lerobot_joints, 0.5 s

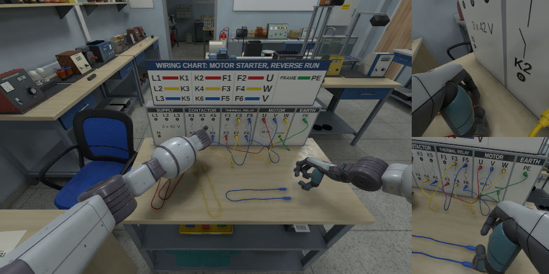R joints 104 77 -120 106 -114 18 -124, 640 -399 908, 3 42 -90, 100 -8 0, 13, tips 24 35 133, 26 81 135, 9 54 93. L joints 70 10 -64 54 11 -87 126, 906 116 806, 31 -6 -95, -21 -98 0, 12, tips 24 -35 133, 26 -81 135, 9 -54 93. Torso joints 532. Base. Head 0 38. Camera 161 -1 1521, 79 0 -62, 0 -100 0
{"right_j1.pos": 103.7, "right_j2.pos": 76.9, "right_j3.pos": -119.7, "right_j4.pos": 105.7, "right_j5.pos": -113.9, "right_j6.pos": 17.6, "right_j7.pos": -123.5, "right_grip.pos": 11, "right_thumb_x.pos": 24.1, "right_thumb_y.pos": 34.9, "right_thumb_z.pos": 133.4, "right_index_x.pos": 25.9, "right_index_y.pos": 81.5, "right_index_z.pos": 135.3, "right_middle_x.pos": 8.8, "right_middle_y.pos": 54.5, "right_middle_z.pos": 92.9, "left_j1.pos": 69.9, "left_j2.pos": 10.5, "left_j3.pos": -64.1, "left_j4.pos": 54.2, "left_j5.pos": 11.2, "left_j6.pos": -87.2, "left_j7.pos": 125.5, "left_grip.pos": 10, "left_thumb_x.pos": 24.1, "left_thumb_y.pos": -34.8, "left_thumb_z.pos": 133.0, "left_index_x.pos": 25.9, "left_index_y.pos": -81.3, "left_index_z.pos": 135.5, "left_middle_x.pos": 8.9, "left_middle_y.pos": -54.0, "left_middle_z.pos": 92.6, "t1.pos": 532.0, "forward.pos": 0.0, "left.pos": 0.0, "turn_left.pos": 0.0, "pan.pos": 0.0, "tilt.pos": 38.0}

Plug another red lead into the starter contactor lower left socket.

{"right_j1.pos": 103.8, "right_j2.pos": 76.9, "right_j3.pos": -119.7, "right_j4.pos": 105.6, "right_j5.pos": -113.7, "right_j6.pos": 17.5, "right_j7.pos": -123.8, "right_grip.pos": 11, "right_thumb_x.pos": 24.2, "right_thumb_y.pos": 35.1, "right_thumb_z.pos": 133.4, "right_index_x.pos": 26.0, "right_index_y.pos": 82.0, "right_index_z.pos": 135.1, "right_middle_x.pos": 8.8, "right_middle_y.pos": 54.5, "right_middle_z.pos": 93.0, "left_j1.pos": 66.9, "left_j2.pos": 14.1, "left_j3.pos": -63.6, "left_j4.pos": 61.8, "left_j5.pos": 10.3, "left_j6.pos": -90.3, "left_j7.pos": 127.1, "left_grip.pos": 11, "left_thumb_x.pos": 24.3, "left_thumb_y.pos": -34.1, "left_thumb_z.pos": 133.2, "left_index_x.pos": 25.8, "left_index_y.pos": -81.2, "left_index_z.pos": 135.6, "left_middle_x.pos": 8.9, "left_middle_y.pos": -54.2, "left_middle_z.pos": 92.0, "t1.pos": 531.8, "forward.pos": 0.1, "left.pos": 0.0, "turn_left.pos": 0.0, "pan.pos": 0.0, "tilt.pos": 38.0}
